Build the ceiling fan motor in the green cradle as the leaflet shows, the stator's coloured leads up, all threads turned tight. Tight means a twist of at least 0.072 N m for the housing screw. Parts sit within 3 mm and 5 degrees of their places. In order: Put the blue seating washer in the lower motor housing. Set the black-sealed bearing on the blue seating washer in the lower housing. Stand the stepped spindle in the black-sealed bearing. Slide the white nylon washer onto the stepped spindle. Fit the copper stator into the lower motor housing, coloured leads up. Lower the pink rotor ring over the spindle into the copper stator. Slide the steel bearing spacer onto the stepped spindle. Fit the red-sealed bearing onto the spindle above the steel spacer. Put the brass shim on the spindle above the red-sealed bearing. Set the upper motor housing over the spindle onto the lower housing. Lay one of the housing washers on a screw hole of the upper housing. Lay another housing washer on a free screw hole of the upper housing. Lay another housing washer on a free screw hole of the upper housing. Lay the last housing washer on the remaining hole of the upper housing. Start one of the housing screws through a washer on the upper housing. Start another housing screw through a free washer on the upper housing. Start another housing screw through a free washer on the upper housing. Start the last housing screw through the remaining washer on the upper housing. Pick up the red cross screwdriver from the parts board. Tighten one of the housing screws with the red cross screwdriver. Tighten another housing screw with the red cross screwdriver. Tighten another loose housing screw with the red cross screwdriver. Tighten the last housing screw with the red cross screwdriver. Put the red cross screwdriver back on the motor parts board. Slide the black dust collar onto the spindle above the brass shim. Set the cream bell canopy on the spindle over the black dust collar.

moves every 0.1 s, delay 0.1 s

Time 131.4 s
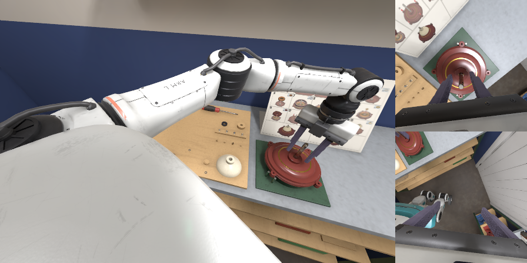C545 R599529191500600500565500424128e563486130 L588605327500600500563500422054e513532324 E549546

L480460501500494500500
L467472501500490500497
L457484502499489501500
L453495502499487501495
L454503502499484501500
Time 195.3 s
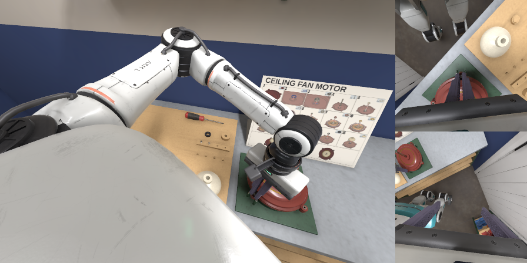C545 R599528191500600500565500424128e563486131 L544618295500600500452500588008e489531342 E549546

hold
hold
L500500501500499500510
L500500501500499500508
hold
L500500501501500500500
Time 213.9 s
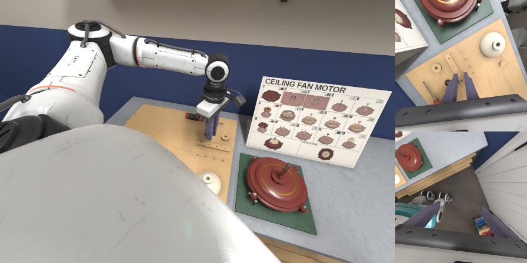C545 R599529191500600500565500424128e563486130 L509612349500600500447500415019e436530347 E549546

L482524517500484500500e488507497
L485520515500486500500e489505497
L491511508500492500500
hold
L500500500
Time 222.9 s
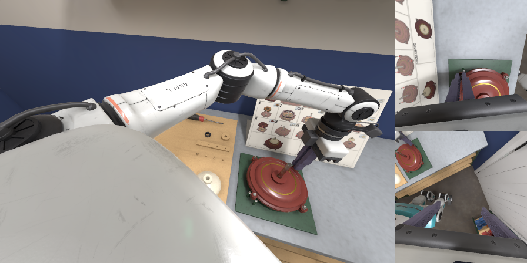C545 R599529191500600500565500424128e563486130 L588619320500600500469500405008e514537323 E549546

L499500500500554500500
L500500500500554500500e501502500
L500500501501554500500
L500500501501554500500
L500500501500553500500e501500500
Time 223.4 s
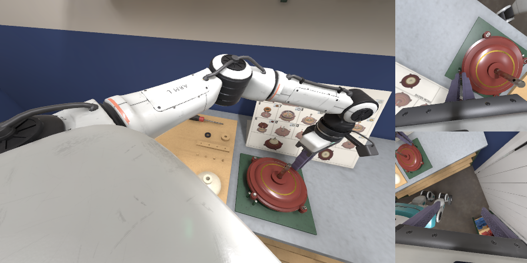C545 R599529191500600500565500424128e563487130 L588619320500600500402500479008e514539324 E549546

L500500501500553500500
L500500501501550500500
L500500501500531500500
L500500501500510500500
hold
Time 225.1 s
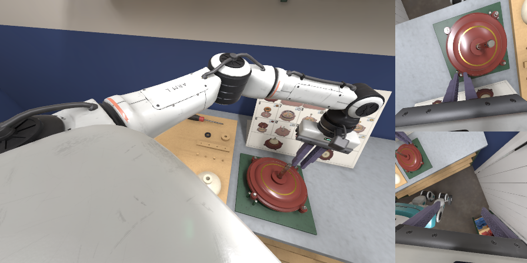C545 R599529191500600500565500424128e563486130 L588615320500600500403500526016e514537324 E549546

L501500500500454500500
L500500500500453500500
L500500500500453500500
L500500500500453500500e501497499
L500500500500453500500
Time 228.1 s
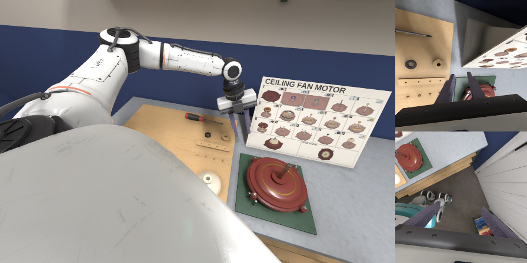C545 R599529191500600500565500424128e563486130 L543612357535593487594466508038e448533350 E549546

L476500520492484497500
L476500520492484497500
L477500520492484497500e475502494
L477501521492484497504e478502494
L476501521492484497500e478503493
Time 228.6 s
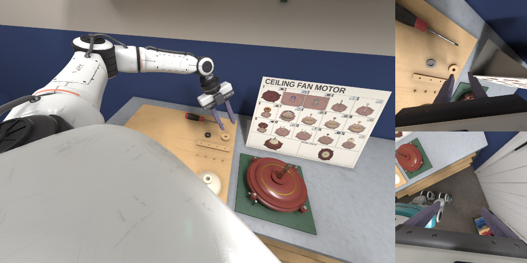C545 R599529191500600500565500424128e563487130 L530612368545588485584464542047e433536347 E549546

L476502520492485497500
L477502520491485497500
L476503519490485497500
L476504519489486497500
L476505519488487498500
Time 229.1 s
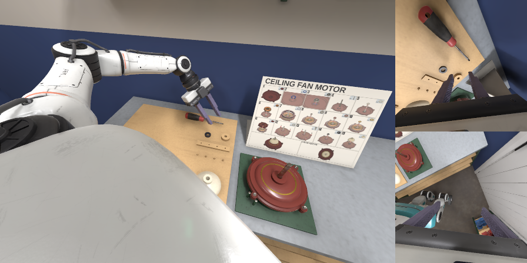C545 R599528191500600500565500424128e563486130 L516613379554582484565471570047e424538343 E549546

L477505520488487498500
L477504520489486498500
L477505519489486498500
L476506519488487498500
L477507520488487498500
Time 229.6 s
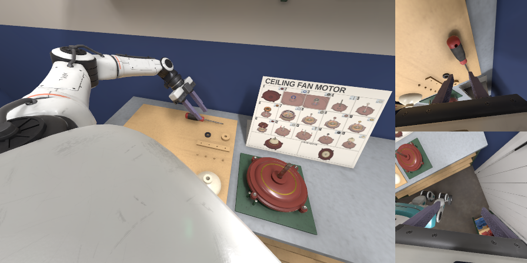C545 R599528191500600500565500424128e563486130 L503616390562576481543487589047e423541343 E549546

L479506519489487498500
L480505517490488498500
L485503512493491498500
L494502505
hold
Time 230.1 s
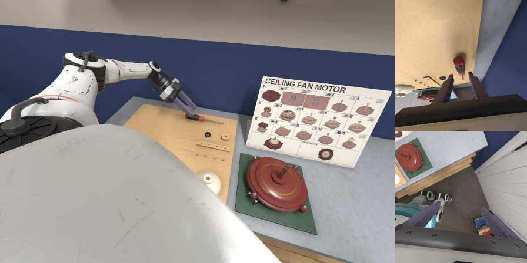C545 R599528191500600500565500424128e563486130 L494618398569570481526500596047e426544344 E549546

hold
hold
hold
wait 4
L500508501
L499516501
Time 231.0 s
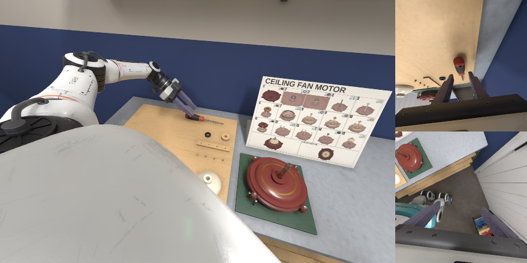C545 R599528191500600500565500424128e563486131 L494619398569570481526500596047e426544344 E549546

L500518501
L500516500e504510499
L500513500e503510499
L500510500e503507500
Le501503499
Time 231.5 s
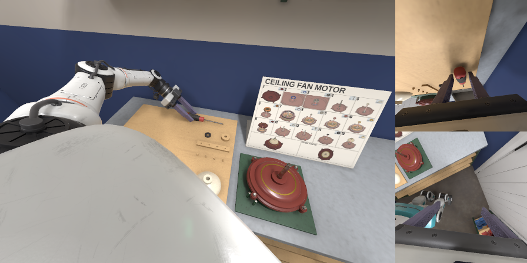C545 R599529191500600500565500424128e563486130 L494627398569570481526500596047e430549345 E549546

hold
L499500500
hold
L500500500500499500460
L500500500500499500460
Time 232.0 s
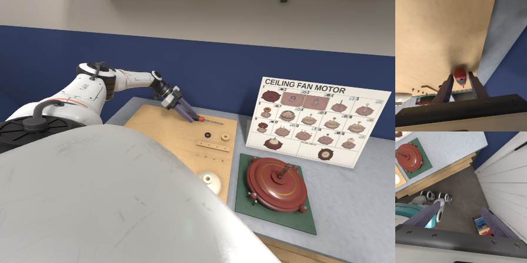C545 R599529191500600500565500424128e563487130 L494628398569570482526500597047e429550344 E549546

L500500500500500500460
L500500500500500500463
hold
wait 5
L501489500
L502479498500501501500
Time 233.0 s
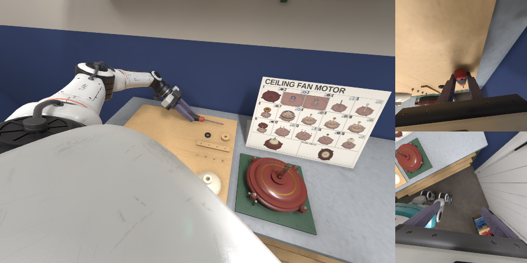C545 R599529191500600500565500424128e563487130 L494628398568571482526500597033e428549344 E549546

L507474492503502505500
L513473484507502510500
L517472480509503512500
L519471478509504512500
L521472477509504513500
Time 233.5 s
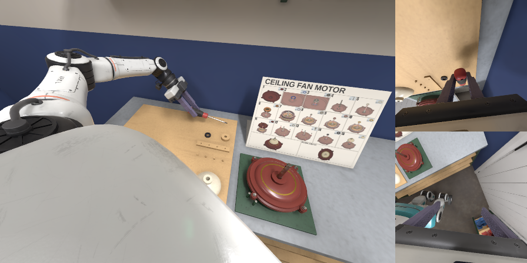C545 R599529191500600500565500424128e563487130 L500613391556582488530494595033e418540340 E549546

L521473476510503514500
L521474475510503514500
L522475475510504514500
L522477475509504515500
L522479474508503515500
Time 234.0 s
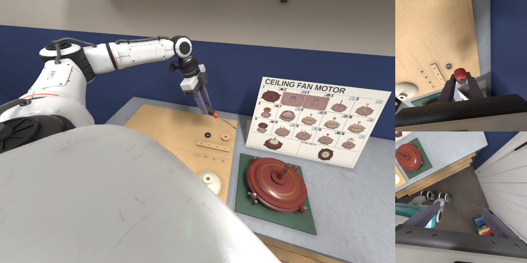C545 R599529191500600500565500424128e563487130 L512598377530595503539484591033e426536344 E549546

L523481473507504515500
L523482473507504515500
L524483472507504515500
L525484471507504516500e558480504
L525484471507504516500
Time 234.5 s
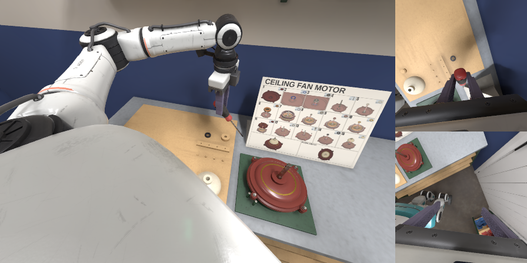C545 R599529191500600500565500424128e563487130 L525588362502599516551485585033e453528349 E549546

L526483471507504515500
L525484470507504515500e562473485
L524485471508504516500e561464476
L523485474508504515500e558466469
L522488475507504515500e555473463
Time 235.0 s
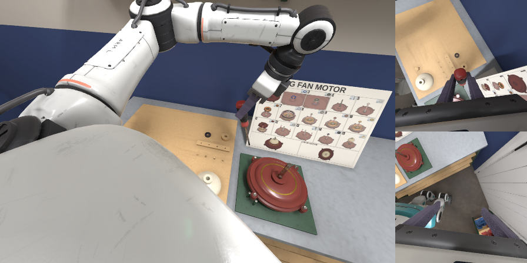C545 R599529191500600500565500424128e563486130 L539579346473591531561490579033e487512339 E549546

L523490475506504514500e554481459
L524492473506504513500e551487455
L523497474505503511500e545493454
L519500479504502509500e536499459
L510501488502501505500e520501476
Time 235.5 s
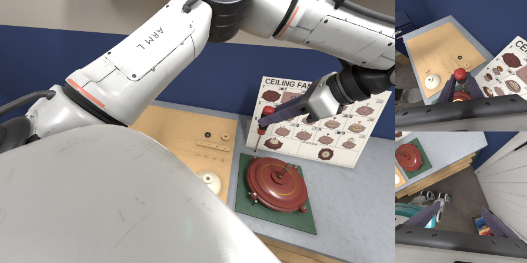C545 R599529191500600500565500424128e563486131 L551575332453577543566499575033e512506315 E549546

hold
L500500501
hold
hold
hold
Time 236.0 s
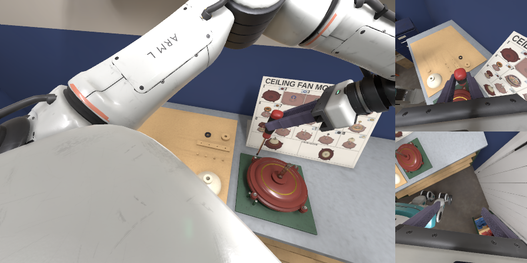C545 R599528191500600500565500424128e563486130 L553575330452576544567500574033e514506313 E549546

hold
hold
L500500499500500501500
hold
L500500500
hold
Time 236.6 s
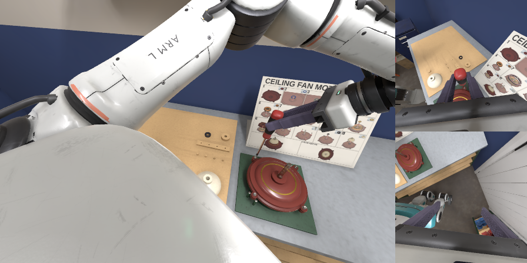C545 R599528191500600500565500424128e563486130 L553575330451575544567500574033e514507313 E549546

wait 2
L501504501
L501508502
L501508501
L501506500
L500505500
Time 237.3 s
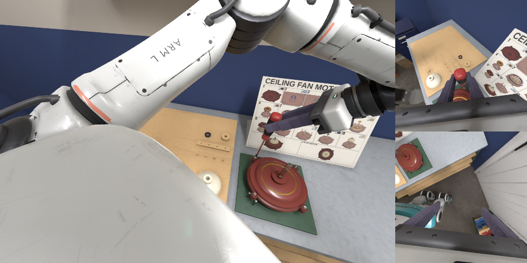C545 R599528191500600500565500424128e563486130 L553578331451575544567500574033e515508313 E549546

L500505500
hold
hold
hold
L500504501497500495500
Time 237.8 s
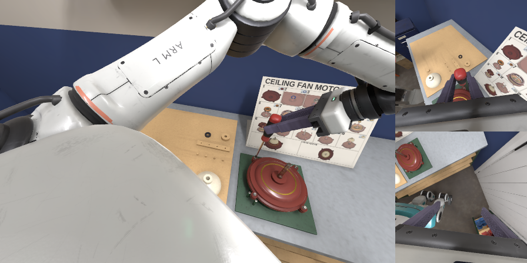C545 R599529191500600500565500424128e563486131 L553579331451575544567501574033e515509313 E549546

L500504500493500491500
L502504499490500488500
L503504499488500486500
L503504499487500485500
L503504499487500484500e468492525
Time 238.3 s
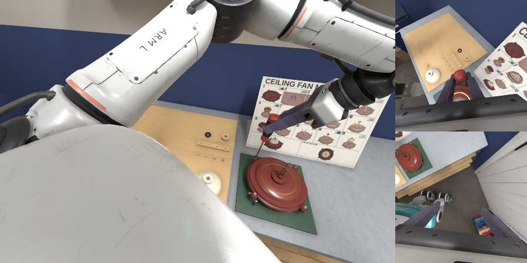C545 R599528191500600500565500424128e563486131 L553579331464588532567501574034e504505325 E549546

L503503498487500484500
L503503498487500485500
L503502498488500485500
L503502498488500485500
L503501498489500486500
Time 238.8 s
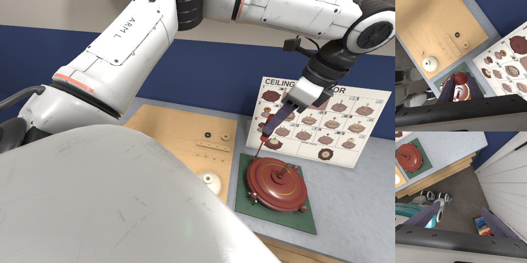C545 R599529191500600500565500424128e563487130 L553580330487599511567501574033e486505336 E549546

L502501499491500489500
L504501498
L506501496498500497500
L505501496
hold
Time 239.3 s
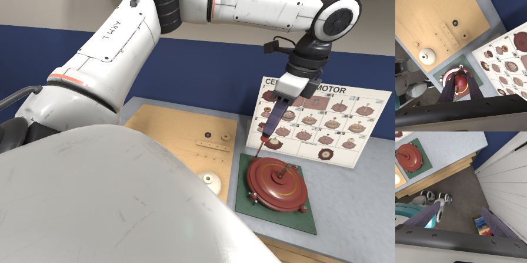C545 R599529191500600500565500424128e563486130 L554580329498600501567500574032e481507339 E549546

L500501501
L498501502
hold
L500501501
hold
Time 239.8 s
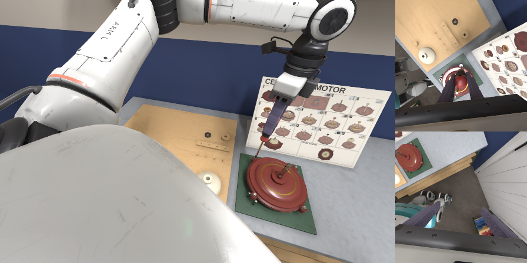C545 R599529191500600500565500424128e563486130 L554580329500600500567500574031e480508340 E549546

hold
L500501500500522500500
L500501501500544500500e499505502
L500501501500551500500
L500501500500551500500
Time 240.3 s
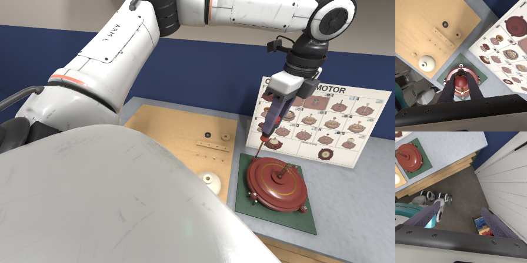C545 R599529191500600500565500424128e563486130 L554580330500600499592500540031e480510341 E549546

L500501500501551500500e500507503
L500501501500552500500
L500501501500551500500e500505502
L500500500500551500500
L500500500501551500500
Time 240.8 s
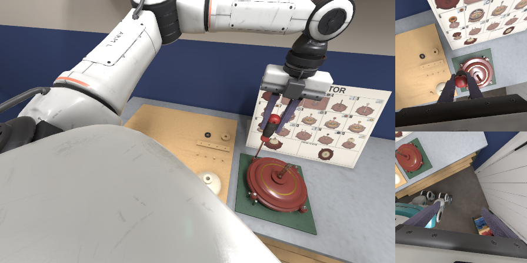C545 R599529191500600500565500424128e563486130 L554580329500600499584500445031e480514342 E549546

L500500500501551500500e500506502
L500500501500551500500
L500500501500551500500e500504501
L500500500501551500500
L500500500501551500500
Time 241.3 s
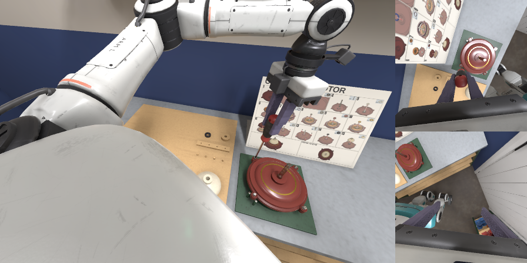C545 R599529191500600500565500424128e563486130 L554580329500600499500499400031e480517343 E549546

L500500501501552500500e501504501
L500500501501551500500
L500500501501551500500
L500500501501551500500e500504501
L500500501501551500500
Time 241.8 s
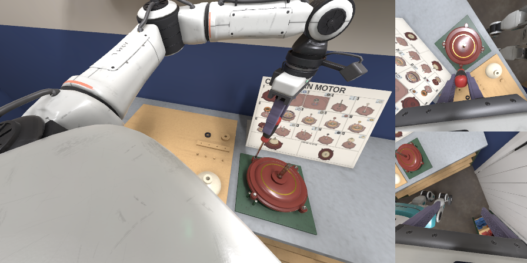C545 R599529191500600500565500424128e563486130 L554580329500600499417499445031e481520344 E549546

L500500500501551499500e499503501
L500500501501551499500
L500500501501551500500
L500500501501551500500e501502500
L500500500501552499500
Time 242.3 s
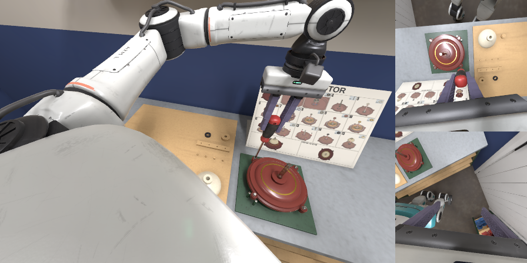C545 R599529191500600500565500424128e563486130 L554580329500600499408500539031e481522344 E549546

L500500500501552499500
L501500501501551500500e501502500
L501499501501551500500
L500499500501547499500
L500500500501529499500
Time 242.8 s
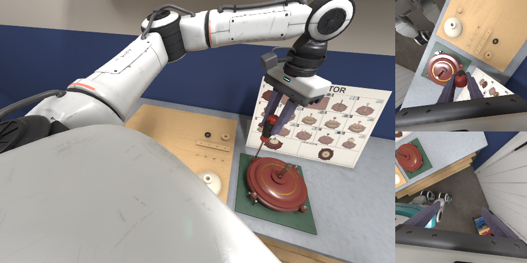C545 R599529191500600500565500424128e563486130 L554580329500600499482501598031e481525345 E549546

hold
hold
L501500501500500500500
hold
hold
